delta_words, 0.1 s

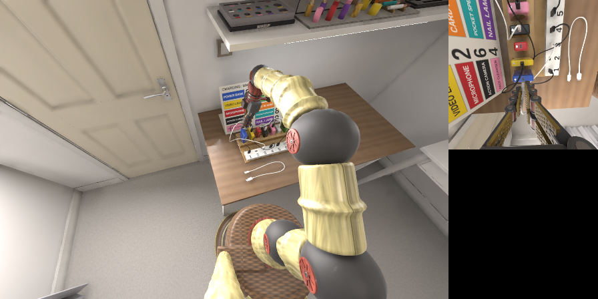R 114 636 539, -11 99 -3, 25 -1 -97, 6. Base. Camera 818, 0 86 51, 100 0 0

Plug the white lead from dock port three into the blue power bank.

R right 4 down 13 tipaway 0 close 6 B500500500
